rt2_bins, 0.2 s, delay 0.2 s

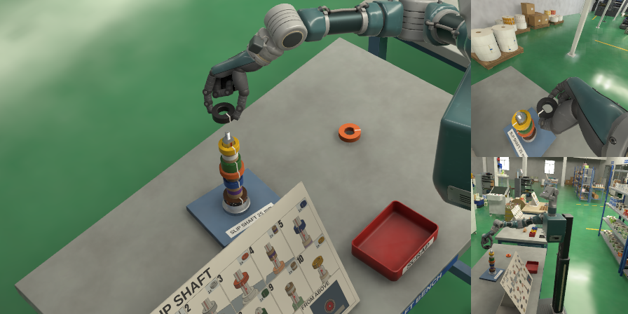R 596 -17 257, -5 50 -86, 100 8 -1, 29, tips 15 17 124, 15 76 125, 6 45 62, -10 42 56, -22 42 51. Base. Camera -86 976 1396, 38 -57 -73, -87 -48 -8

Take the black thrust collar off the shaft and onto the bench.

0 138 114 94 128 129 123 220 128 128 128 128 128 128 128 128 128 128 128 128 128 128 128 128 128 128
